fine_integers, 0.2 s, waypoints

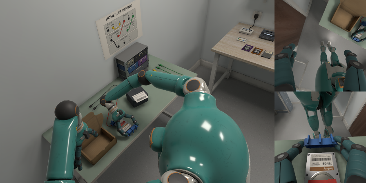R 385 -174 36, -77 32 -55, 39 92 0, 79, tips 0 -51 145, 12 45 147, -12 44 147. L 406 169 361, 0 0 -100, 0 -100 0, 126, tips 0 75 145, 12 -74 147, -12 -74 147. Base. Camera 12 481 1077, 30 -65 -70, -94 -32 -9
38529,-17418,3565,-4286,-21213,-2310,7868,0,-5130,14527,1152,4451,14666,-1151,4444,14674,40569,16884,36054,-31374,1,15,12610,0,7514,14544,1151,-7403,14656,-1152,-7403,14656,0,0,0

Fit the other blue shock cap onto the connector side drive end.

39099,-17682,2881,-4406,-21009,-2498,6411,0,-4125,14539,1151,3494,14637,-1152,3798,14659,40593,16874,36025,-31374,2,24,12610,0,7514,14544,1151,-7403,14656,-1151,-7403,14656,1,-3,0
